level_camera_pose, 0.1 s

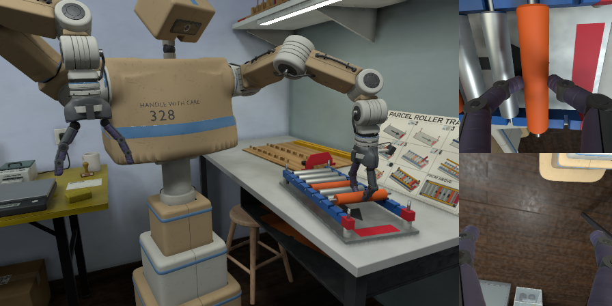R -303 183 668, 0 100 0, 87 0 49, 126, tips 0 -74 146, 0 74 147. L 362 338 832, 3 99 12, 20 11 -97, 24, tips 0 21 146, 0 -20 146. Base. Camera 428, -1 24 97, 100 3 0
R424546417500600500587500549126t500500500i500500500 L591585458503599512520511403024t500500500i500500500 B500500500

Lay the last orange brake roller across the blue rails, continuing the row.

L591588458503599512520511403009t500481492i500528487
